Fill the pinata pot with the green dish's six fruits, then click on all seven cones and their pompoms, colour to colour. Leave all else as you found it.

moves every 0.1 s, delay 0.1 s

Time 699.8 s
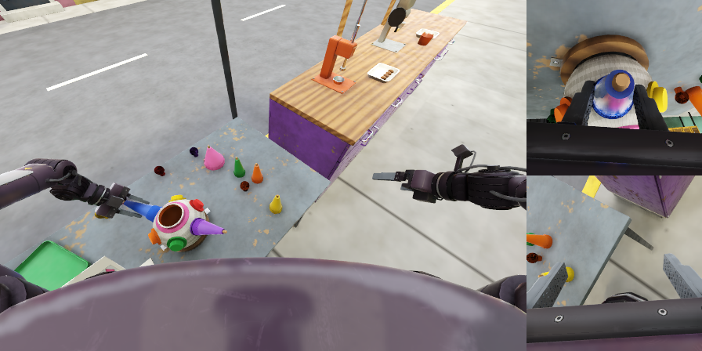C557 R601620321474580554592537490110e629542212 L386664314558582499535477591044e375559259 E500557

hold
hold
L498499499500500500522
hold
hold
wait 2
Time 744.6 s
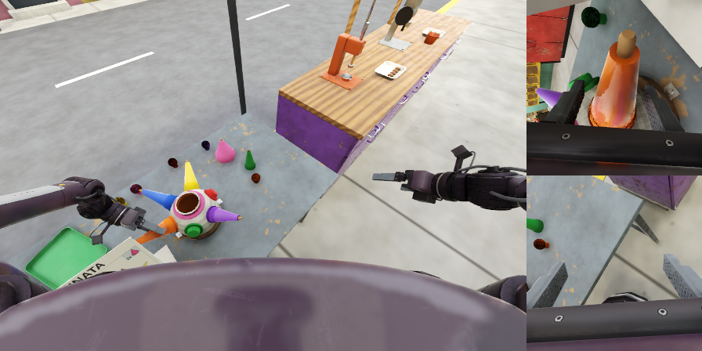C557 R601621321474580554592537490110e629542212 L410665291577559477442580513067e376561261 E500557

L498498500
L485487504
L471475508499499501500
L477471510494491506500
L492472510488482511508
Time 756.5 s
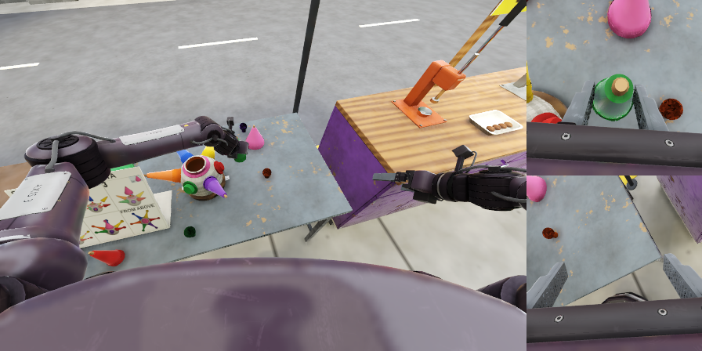C557 R601620321474580554592537491110e628542211 L471648376507582557599502485044e404567297 E500557

L478484474501523513500
L480489477501527515500
L480491477502527516500e477482484
L479492476503527516500e479483482
L478493476503527516500e480486480
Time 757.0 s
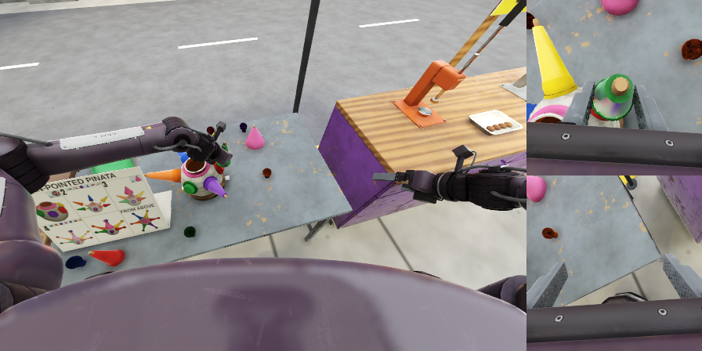C557 R601620321474580554592537490110e628542211 L461642364511582556580526445044e393559289 E500557

L477494476503527515500e479487477
L477496476503528515500
L478497477504527515500
L478498477504527515500
L478499476504528515500
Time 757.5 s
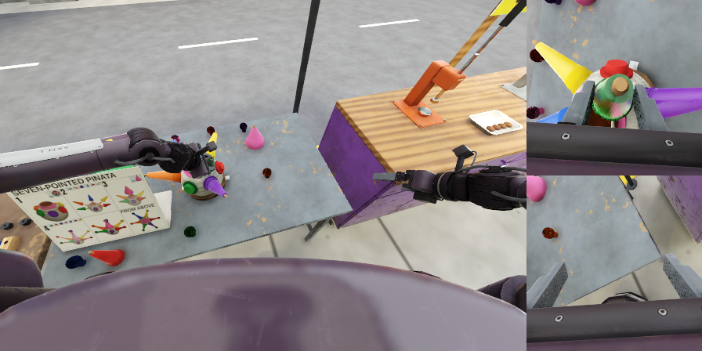C557 R601620321474580554592537490110e628542211 L448639351516583554525549417044e379552272 E500557

L478501476505528515500
L478502476506527515500
L478503476506527515500
L478504477505527515500
L478506477505528515500
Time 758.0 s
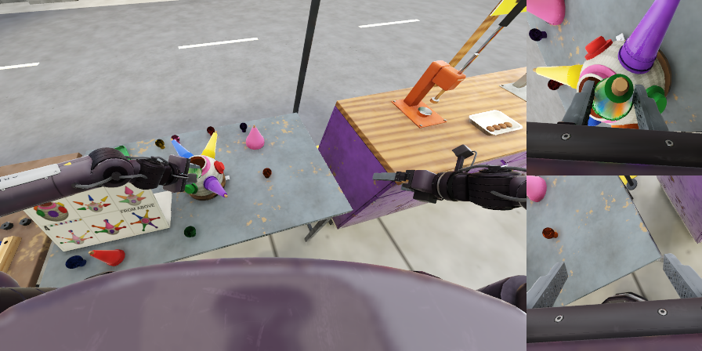C557 R601620321474580554592537491110e629542212 L436641338520583552467556424044e372552252 E500557

L479507478506528514500
L479509478507527514500
L479511478507527514500
L480514479507528514500
L481517482507527514500
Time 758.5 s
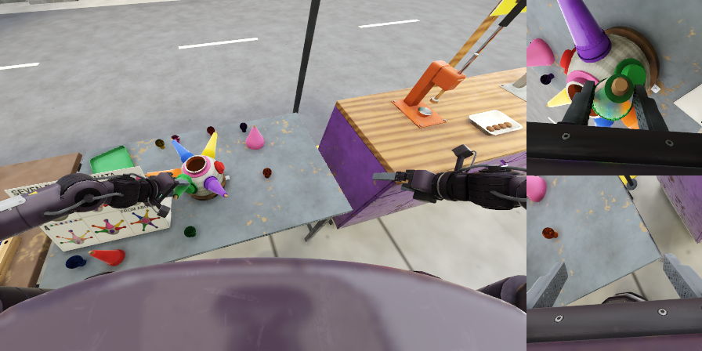C557 R601620321474580554592537490110e629542212 L425646326525583551421547462044e371552236 E500557

L483520484508527514500
L487523488508526513500
L490524492507524513500
L495521497506520511500
L498516500505515508500
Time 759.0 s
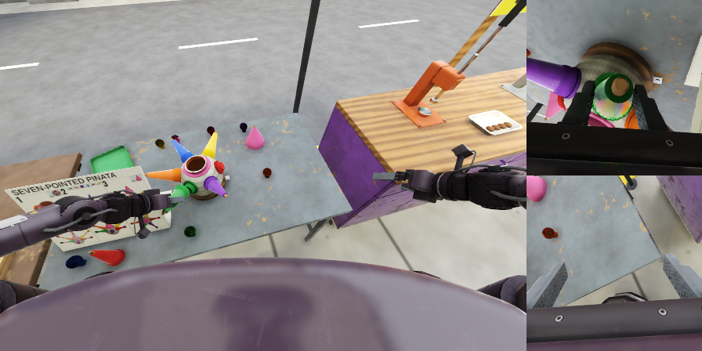C557 R601620321474580554592537490110e629542212 L418658321528583549405529505044e371552235 E500557

L500509500503509504500
hold
hold
hold
hold
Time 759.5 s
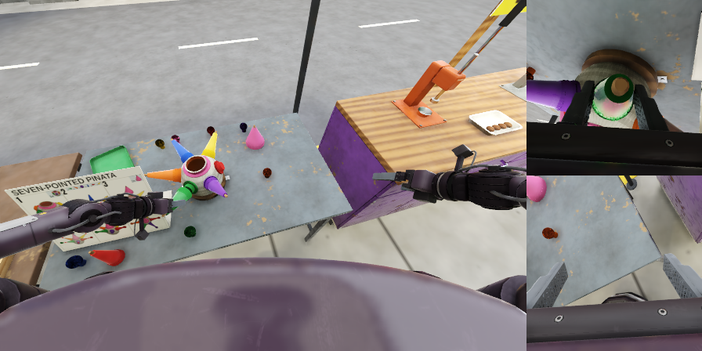C557 R601620321474580554592537490110e629542212 L418661321529582549404524517044e371553238 E500557

hold
L501499500
hold
hold
hold
L501502504
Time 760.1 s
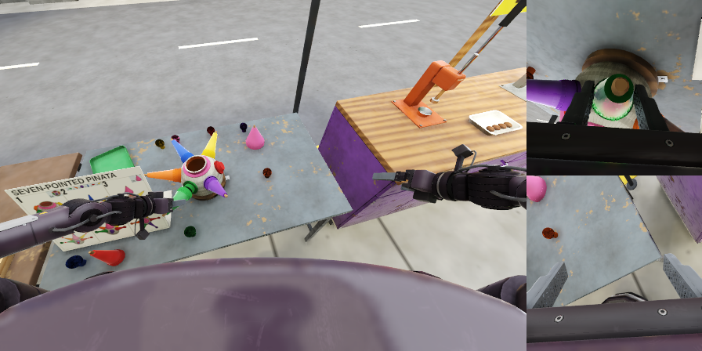C557 R601620321474580554592537490110e629542212 L418661321529582549404524516044e371553238 E500557

L503505509
L504505511
L503504511
L503504510
L503503509
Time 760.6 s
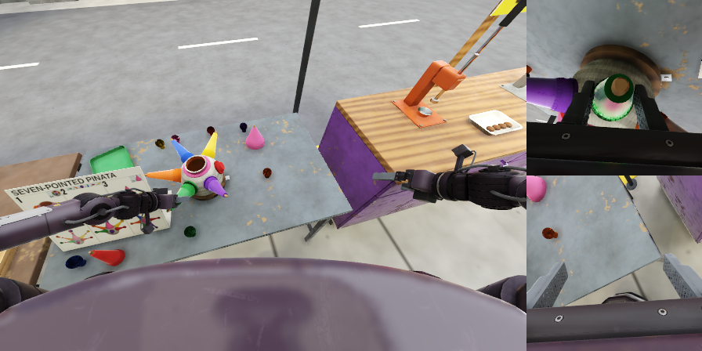C557 R601620321474580554592537490110e629542212 L420664327529582549404524516044e371554244 E500557

L502502508
L503501510
L503501512
L502501511
hold
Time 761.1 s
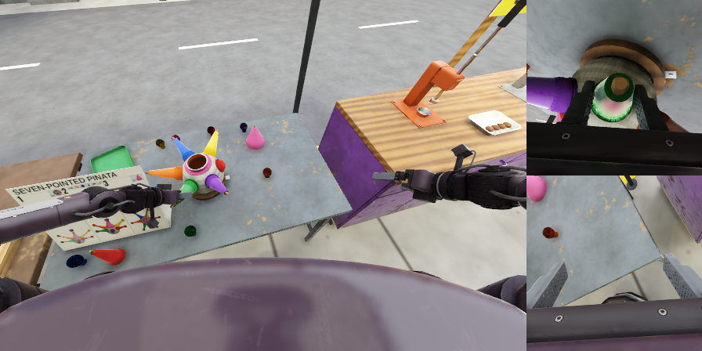C557 R601620322474580554592537490110e629543213 L421664332529582548404524517044e372556250 E500557

L501501504
hold
hold
hold
L507508526
L512515544
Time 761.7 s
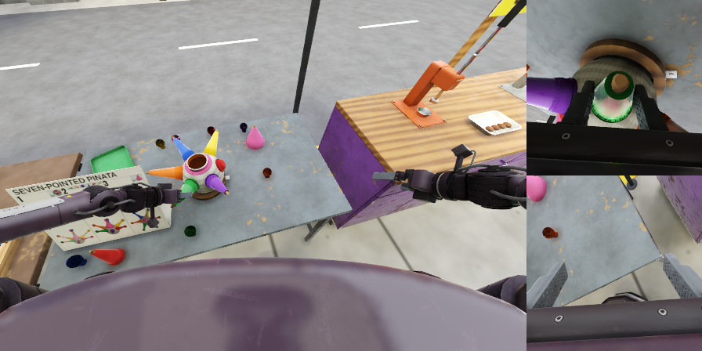C557 R601620322474580554592537491110e629543214 L421665332529583548404524517046e372556253 E500557

L500502502499500500496 B500500500
hold
hold
hold
L500502502
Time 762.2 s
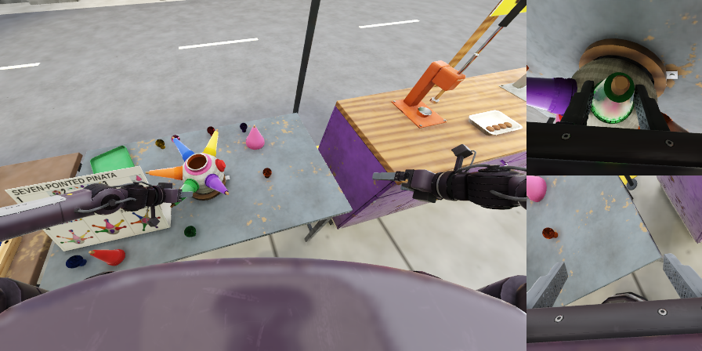C557 R601620322474580554592537490110e629543213 L421665332529583547404524516045e372556252 E500557

L500502502501500500521
hold
hold
hold
hold
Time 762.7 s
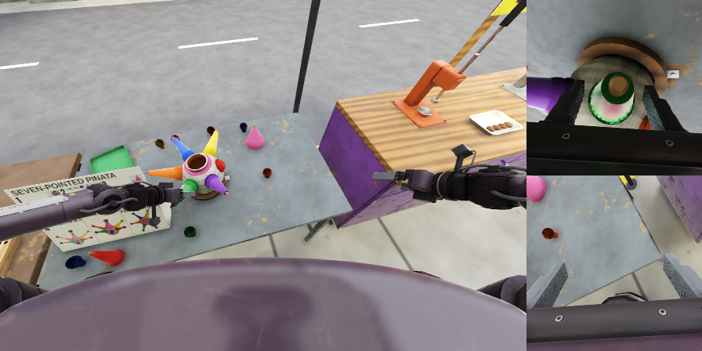C557 R601620321474580554592537490110e629542211 L422665332529583548404524517066e372556251 E500557

hold
hold
hold
hold
L500499499500500500496
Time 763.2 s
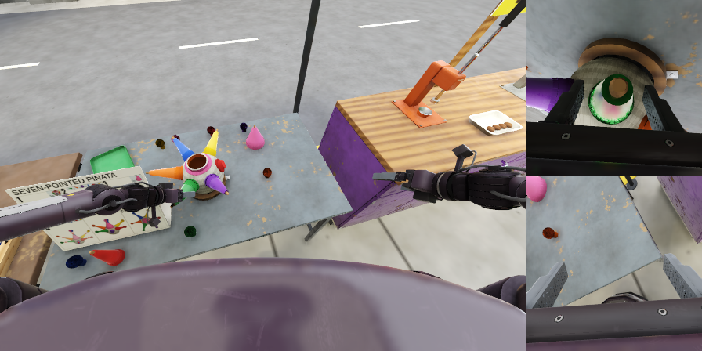C557 R601620321474580554592537490110e629542212 L422665332529583548404524516066e372556251 E500557

hold
hold
hold
L500500499500500500496
hold
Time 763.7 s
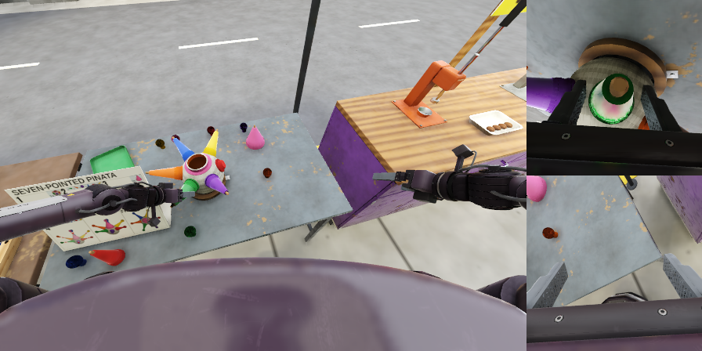C557 R601620321474580554592537490110e629542212 L422665332529583548404524516059e372556251 E500557

L500500499500500500496
hold
L500499499500500500496
hold
L499499499500500500496
